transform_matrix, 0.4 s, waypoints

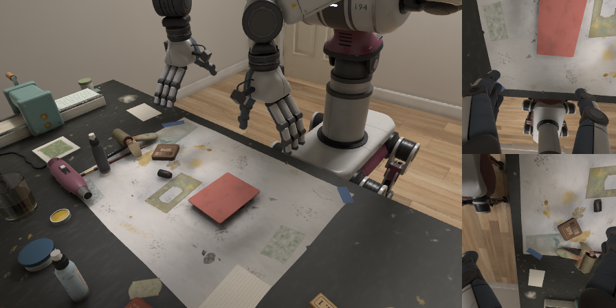R 609 -188 162, -5 -1 -100, 99 12 -5, 126, tips 0 -102 125, 23 102 129, 0 101 129, -23 102 129. L 635 97 151, 0 3 -100, -3 -100 -3, 125, tips 0 72 145, 23 -71 147, 0 -71 147, -23 -71 147. Camera 1097 464 516, -56 -59 -58, -69 72 -7
right matrix: -0.124 0.991 -0.054 0.609 0.992 0.124 -0.008 -0.188 -0.001 -0.055 -0.999 0.162; gripper: 0.126; thumb: 0.000 -0.102 0.125; index: 0.023 0.102 0.129; middle: 0.000 0.101 0.129; ring: -0.023 0.102 0.129
left matrix: 1.000 -0.027 -0.002 0.635 -0.027 -0.999 0.035 0.097 -0.003 -0.035 -0.999 0.151; gripper: 0.125; thumb: 0.000 0.072 0.145; index: 0.023 -0.071 0.147; middle: 0.000 -0.071 0.147; ring: -0.023 -0.071 0.147

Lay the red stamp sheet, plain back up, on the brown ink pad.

done
